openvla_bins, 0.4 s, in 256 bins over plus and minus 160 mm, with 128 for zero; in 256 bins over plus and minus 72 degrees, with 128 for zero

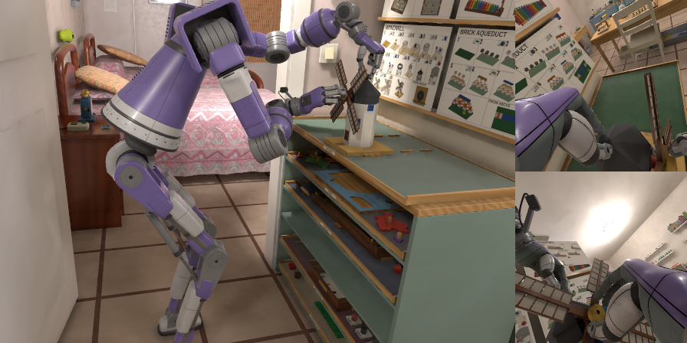R 279 -256 1410, 96 -4 28, 26 -24 -94, 33, tips 15 22 125, 24 71 125, 6 69 125, -10 41 62. L 373 -327 1411, -5 94 35, -83 -23 51, 4, tips 15 -31 124, 16 -57 126, 7 -45 62, -10 -43 56. Base. Camera 1235, 5 -94 -35

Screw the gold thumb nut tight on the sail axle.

129 127 128 43 133 102 85 128 128 128 128 127 128 128 128 128 128 128 128 128 128 128 128 128 128 0 128 128 128 128 128 128 128 128 128 128 128 128 128 128 128
